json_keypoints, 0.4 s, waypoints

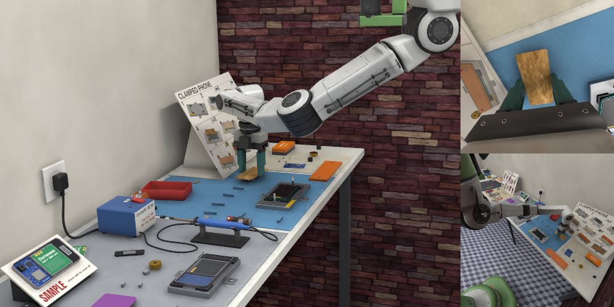R 849 -128 849, 0 0 -100, -99 16 0, 53. Base. Camera 195 1702 1448, 35 -90 -27, -93 -36 -4
{"arm": {"points": [848.9, -127.8, 969.0, 885.2, -133.8, 849.1, 812.8, -122.1, 849.0]}, "base": [0.0, 0.0, 0.000]}

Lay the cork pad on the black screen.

{"arm": {"points": [811.6, -90.4, 1010.6, 846.9, -95.0, 890.7, 776.8, -86.2, 890.5]}}
